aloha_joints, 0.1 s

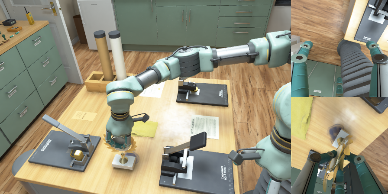R joints 79 42 -74 55 -143 106 113, 640 -435 127, 11 -11 -99, 70 72 0, 5, tips 0 -15 146, 5 6 145, -7 6 144. L joints 106 12 -93 97 -108 107 -40, 453 -10 268, 0 0 -100, 0 -100 0, 142, tips 0 82 147, 71 -41 147, -71 -41 147. Torso joints 480. Camera 795 100 756, -37 -70 -61, -85 52 -8
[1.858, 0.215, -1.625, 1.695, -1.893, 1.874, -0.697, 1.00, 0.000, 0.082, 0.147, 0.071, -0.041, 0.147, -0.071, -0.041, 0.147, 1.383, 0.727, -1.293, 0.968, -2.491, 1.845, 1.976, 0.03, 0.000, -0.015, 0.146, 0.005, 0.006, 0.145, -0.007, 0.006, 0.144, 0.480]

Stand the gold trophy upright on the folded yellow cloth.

[1.858, 0.215, -1.624, 1.698, -1.894, 1.874, -0.695, 1.00, 0.000, 0.082, 0.147, 0.071, -0.041, 0.147, -0.071, -0.041, 0.147, 1.433, 0.813, -1.310, 1.064, -2.484, 1.913, 1.951, 0.00, 0.000, 0.001, 0.138, -0.011, -0.007, 0.132, 0.007, -0.003, 0.134, 0.480]
